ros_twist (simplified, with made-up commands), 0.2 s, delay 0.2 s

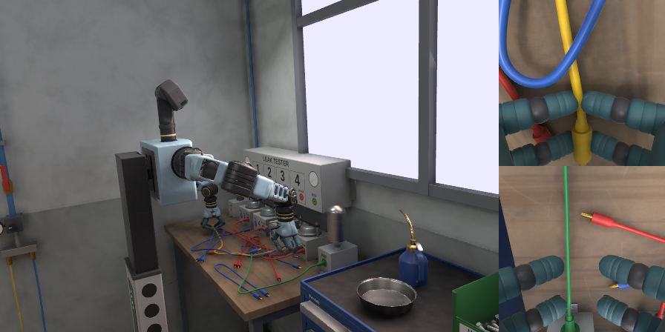R 356 -357 103, -1 0 -100, 1 100 0, 23, tips 19 -20 109, 19 20 109, -19 20 109, -19 -20 109. L 313 310 12, 1 4 -100, -97 23 0, 0, tips 19 6 107, 19 -10 107, -19 -11 107, -19 12 107. Base. Camera -317 -1503 674, 42 89 -17, 89 -44 -7

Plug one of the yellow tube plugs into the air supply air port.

right_twist: {linear: {x: 0.000, y: 0.000, z: 0.000}, angular: {x: 0.00, y: 0.00, z: 0.00}}
right_gripper: {position: 0.024}
right_thumb: {thumb_x: 0.000, thumb_y: 0.000, thumb_z: 0.000}
right_index: {index_x: 0.000, index_y: 0.000, index_z: 0.000}
right_middle: {middle_x: 0.000, middle_y: 0.000, middle_z: 0.000}
right_ring: {ring_x: 0.000, ring_y: 0.000, ring_z: 0.000}
left_twist: {linear: {x: -0.022, y: 0.103, z: 0.252}, angular: {x: -0.07, y: -0.02, z: -0.35}}
left_gripper: {position: 0.000}
left_thumb: {thumb_x: 0.000, thumb_y: 0.000, thumb_z: 0.000}
left_index: {index_x: 0.000, index_y: 0.000, index_z: 0.000}
left_middle: {middle_x: 0.000, middle_y: 0.000, middle_z: 0.000}
left_ring: {ring_x: 0.000, ring_y: 0.000, ring_z: 0.000}
cmd_vel: {linear: {x: 0.000, y: 0.000}, angular: {z: 0.00}}
